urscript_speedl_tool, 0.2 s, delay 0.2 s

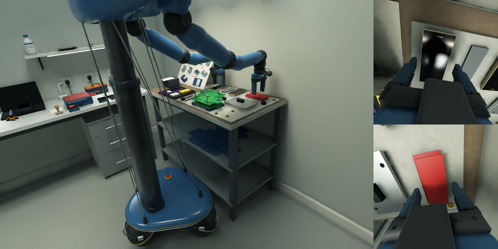R 432 457 1332, 0 100 0, 82 0 58, 74. L 214 466 1634, 0 100 0, 58 0 -82, 86. Base. Camera 1296, -4 44 90, 100 10 0

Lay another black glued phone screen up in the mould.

speedl(in_tool([0.000, 0.002, 0.029, 0.00, 0.00, 0.00]), a=5) # right
rq_move(54) # right
speedl(in_tool([-0.002, -0.004, 0.028, 0.00, 0.00, 0.00]), a=5) # left
rq_move(21) # left
set_base([0.000, 0.000, 0.00])
